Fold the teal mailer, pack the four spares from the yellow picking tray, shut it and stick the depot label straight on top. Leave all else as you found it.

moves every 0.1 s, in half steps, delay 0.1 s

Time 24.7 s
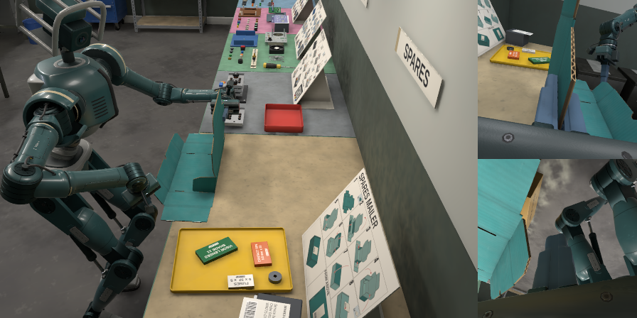C533 R424728541502586551425535444000e369655467 L484692620491498400400502509003e418701697

R552488538e576486516
R572476507501508504500
R576470505500518510500
R572466527500524514500
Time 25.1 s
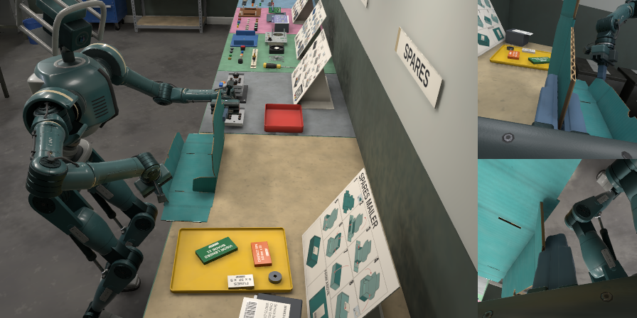C533 R437724550501586551420531449000e386652471 L484692619491498400400502509003e418701697

R562468552498526514500
R543478567496526513500e578476540
R526490574494526513500e577472546
R504502572492526511500
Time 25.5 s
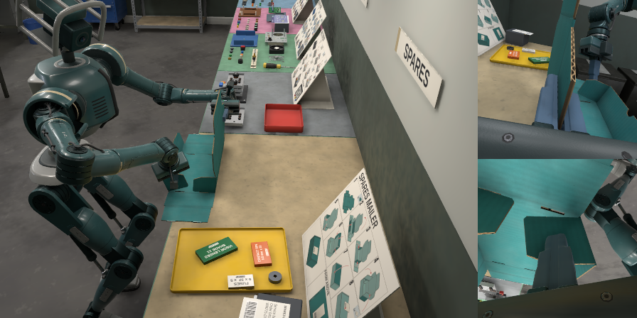C533 R446719561501587549410522462000e399649477 L484693619491498400400502509003e418701697

R484512568492526509500
R470518556495520505500
R466520541498510502500
R471518525498504500500
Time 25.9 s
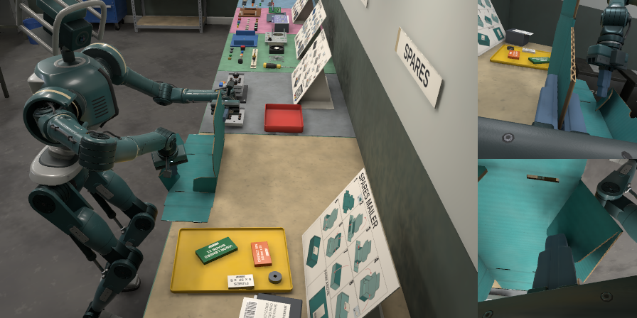C533 R442722576504590544404515477000e412645487 L484693620491498400400502509003e418701696

R482512511
R513496498
R555476485498500502500
R568450471489500502540
